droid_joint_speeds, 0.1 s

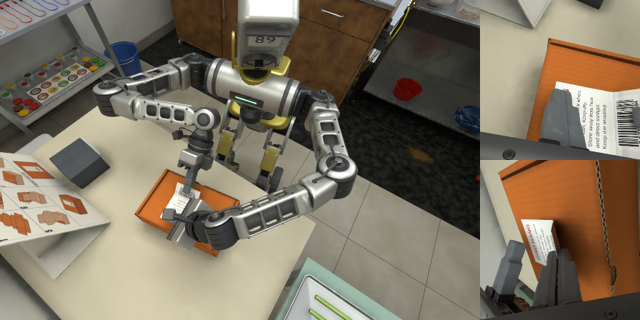R joints 102 25 -85 124 -120 99 6, 441 -48 106, 71 -2 -70, -70 2 -71, 0. L joints 106 19 -105 68 -31 56 -61, 536 -50 107, -3 -76 -65, -100 4 0, 0. Torso joints 221. Base. Camera 642 175 728, -48 -17 -86, -38 93 3

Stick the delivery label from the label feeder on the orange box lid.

[-0.01, 0.00, -0.01, 0.00, -0.01, 0.00, 0.00, 1.00, -0.08, 0.01, -0.01, 0.04, -0.04, -0.08, -0.04, 1.00, 0.003, 0.000, 0.000, 0.00]
